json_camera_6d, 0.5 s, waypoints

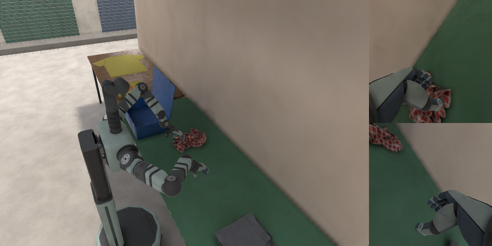R 96 318 1497, 5 78 63, 80 -41 44, 49, tips 13 9 105, 18 71 106, 3 70 105, -11 71 102. L -47 142 1831, 0 83 56, -98 12 -17, 42, tips 13 -13 105, 18 -67 105, 3 -68 105, -11 -69 103. Base. Camera 1330, 2 -80 -59
{"right": {"position": [0.096, 0.318, 1.497], "rotation": [-0.595, -0.480, 0.645, 0.802, -0.405, 0.438], "gripper": 0.049, "thumb": [0.013, 0.009, 0.105], "index": [0.018, 0.071, 0.106], "middle": [0.003, 0.070, 0.105], "ring": [-0.011, 0.071, 0.102]}, "left": {"position": [-0.047, 0.142, 1.831], "rotation": [0.212, 0.544, -0.812, -0.977, 0.122, -0.174], "gripper": 0.042, "thumb": [0.013, -0.013, 0.105], "index": [0.018, -0.067, 0.105], "middle": [0.003, -0.068, 0.105], "ring": [-0.011, -0.069, 0.103]}, "base": [0.000, 0.000, 0.000]}

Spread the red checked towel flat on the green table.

{"right": {"position": [0.096, 0.318, 1.497], "rotation": [-0.595, -0.481, 0.644, 0.802, -0.406, 0.438], "gripper": 0.049, "thumb": [0.013, 0.009, 0.105], "index": [0.018, 0.070, 0.106], "middle": [0.003, 0.070, 0.105], "ring": [-0.010, 0.071, 0.102]}, "left": {"position": [-0.031, 0.184, 1.885], "rotation": [0.118, 0.536, -0.836, -0.993, 0.049, -0.109], "gripper": 0.042, "thumb": [0.013, -0.011, 0.104], "index": [0.018, -0.065, 0.105], "middle": [0.003, -0.066, 0.105], "ring": [-0.011, -0.068, 0.102]}, "base": [0.000, 0.000, 0.000]}
